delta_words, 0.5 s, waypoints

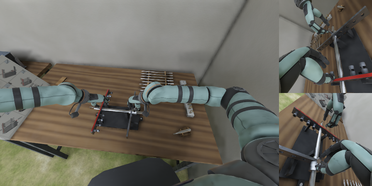R -22 517 330, 0 100 0, -86 0 51, 20, tips 13 25 105, 18 61 107, 4 54 106. L -200 510 347, -5 98 21, -92 4 -39, 26, tips 12 -20 104, 18 -59 105, 3 -59 105. Base. Camera 648, 1 76 65, 100 -1 0

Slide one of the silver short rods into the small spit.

R left 4 down 10 away 5 cw 5 close 3t500500500i500493499m500500500 L left 2 down 2 away 4 tipaway 0 open 1t500499500m500500500 B500500500
